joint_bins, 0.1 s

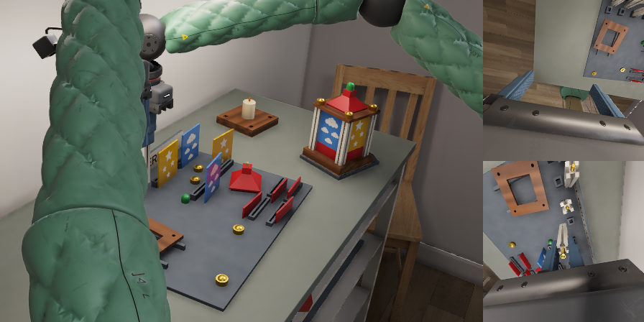R joints 118 12 -119 74 -57 78 -38, 897 44 173, 0 0 -100, 100 -1 0, 18. L joints 119 59 -90 105 111 -109 49, 687 363 340, 0 0 -100, 0 -100 0, 110. Torso joints 530. Base. Camera 216 852 709, 42 -77 -48, -85 -52 8

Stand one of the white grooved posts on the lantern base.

131 133 129 131 128 131 127 0 128 128 128 128 128 128 128 255 128 128 128 128
